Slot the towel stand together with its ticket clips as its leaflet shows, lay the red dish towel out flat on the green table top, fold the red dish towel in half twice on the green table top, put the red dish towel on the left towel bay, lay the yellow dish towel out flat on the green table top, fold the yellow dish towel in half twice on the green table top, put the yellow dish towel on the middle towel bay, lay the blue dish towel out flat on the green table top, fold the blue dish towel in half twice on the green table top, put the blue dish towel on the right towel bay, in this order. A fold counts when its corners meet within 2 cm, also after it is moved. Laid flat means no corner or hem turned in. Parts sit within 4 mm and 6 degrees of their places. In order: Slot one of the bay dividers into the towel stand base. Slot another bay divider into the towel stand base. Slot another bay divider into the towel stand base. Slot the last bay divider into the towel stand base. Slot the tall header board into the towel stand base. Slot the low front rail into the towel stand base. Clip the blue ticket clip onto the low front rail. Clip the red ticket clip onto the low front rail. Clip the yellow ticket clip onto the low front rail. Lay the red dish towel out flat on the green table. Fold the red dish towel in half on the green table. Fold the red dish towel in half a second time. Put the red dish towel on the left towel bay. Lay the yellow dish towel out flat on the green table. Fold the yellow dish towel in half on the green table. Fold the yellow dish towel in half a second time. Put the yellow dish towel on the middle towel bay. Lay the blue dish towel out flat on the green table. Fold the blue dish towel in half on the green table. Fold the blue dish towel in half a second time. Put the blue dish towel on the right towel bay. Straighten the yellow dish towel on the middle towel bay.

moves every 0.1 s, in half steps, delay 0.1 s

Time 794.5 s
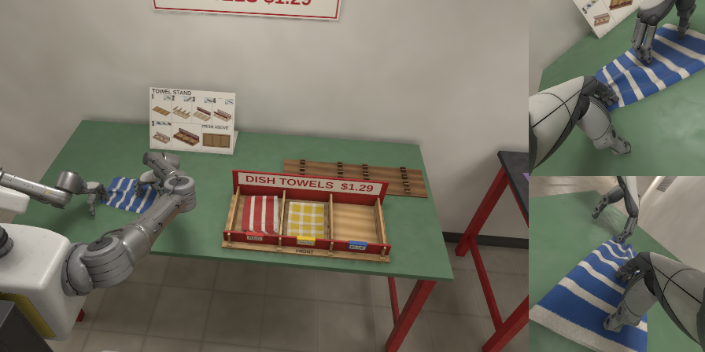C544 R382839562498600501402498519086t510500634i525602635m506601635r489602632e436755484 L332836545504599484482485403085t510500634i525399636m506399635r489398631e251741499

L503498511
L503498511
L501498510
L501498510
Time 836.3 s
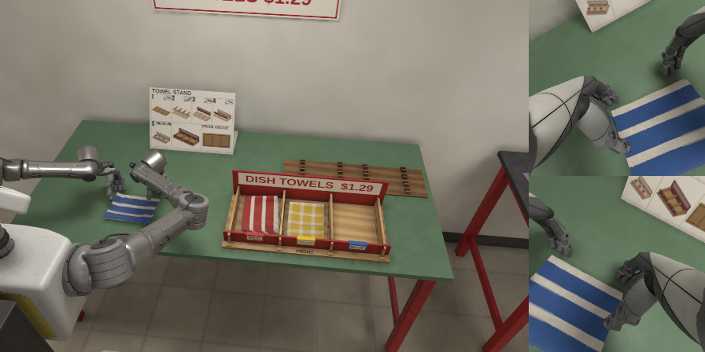C544 R385832557475590466511538592085t510501634i525602636m506601636r489602631e445767476 L347832560516591461490462408085t510500634i525399635m507398635r489398631e268749503

hold
L500496500
R500498500
L500498500
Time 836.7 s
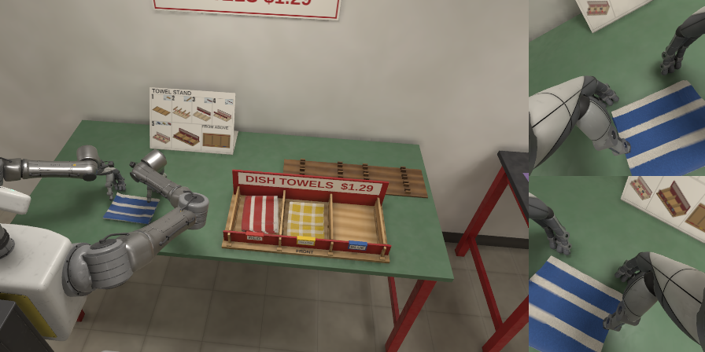C544 R385832557475590466511538592085t510501634i525602636m506601636r489602631e445766476 L347832560516591461490462408085t510500634i525399635m507398635r489398631e268749503

L499498502
R500498500
L500496500
R500496500
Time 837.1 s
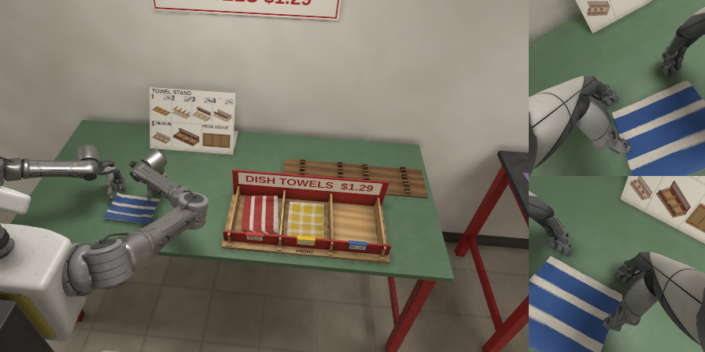C544 R386832558475590466511538592085t510501634i525602636m506601636r489602631e445766476 L347832561516591461489462408085t510500634i525399635m507398635r489398631e268749503

hold
hold
hold
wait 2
R499494495504498498500e501492503 L499496497
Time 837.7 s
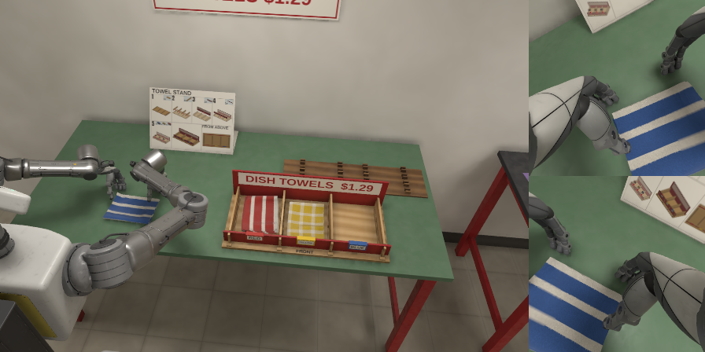C544 R386832558475590466511538592085t510501634i525602636m506601636r489602631e445766476 L347832561516591461489462408085t510500634i525399635m507398635r489398631e269749503

R499490490507498495500 L499494497502500501500
R499482486514496492500 L499492495506500501500
R502478480518492489500 L500490493508502502500
R501480475520486489500 L501490491508502502500
